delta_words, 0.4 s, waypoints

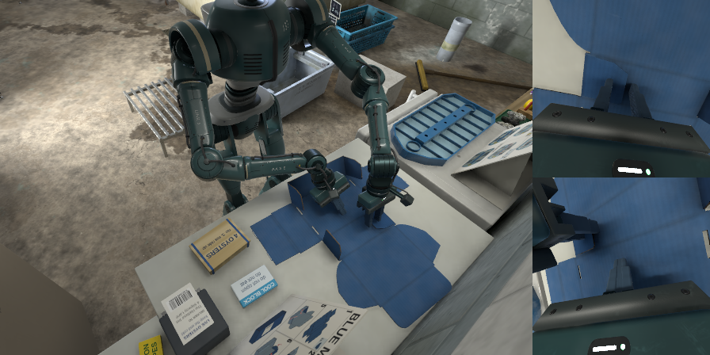R 276 784 527, 54 80 -26, -78 37 -50, 0. L 368 779 492, 15 97 -21, -85 2 -53, 30. Base. Camera 802, 3 77 64, 100 -4 0

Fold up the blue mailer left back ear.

R down 6 tipaway 0 open 1 L right 18 up 31 away 10 tipaway 0 close 1 B500500500
